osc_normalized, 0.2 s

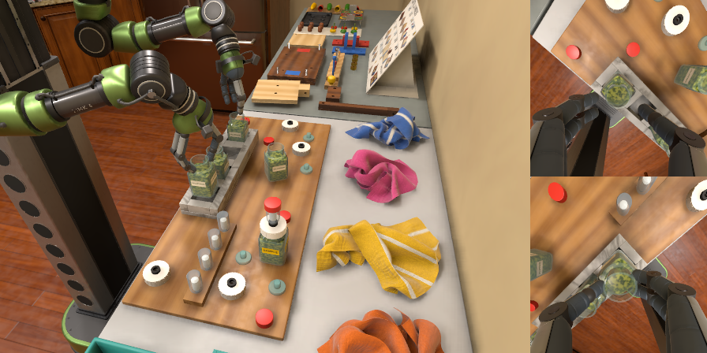R 405 -53 150, 0 -1 -100, -62 -78 1, 36, tips 0 -26 145, 12 27 147, -12 27 147. L 404 215 159, 0 0 -100, 64 -77 0, 54, tips 0 36 146, 12 -35 146, -12 -35 146. Base. Camera 740 -679 650, -21 75 -63, 97 25 -3

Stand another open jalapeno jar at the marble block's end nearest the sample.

[-0.001, 0.004, -0.016, 0.002, 0.024, 0.001, 0.66, 0.000, 0.000, 0.000, 0.000, 0.000, 0.000, 0.000, 0.000, 0.000, 0.000, 0.000, 0.000, 0.000, 0.000, 0.000, 0.15, 0.000, 0.000, 0.000, 0.000, 0.000, 0.000, 0.000, 0.000, 0.000, 0.000, 0.000, 0.000]
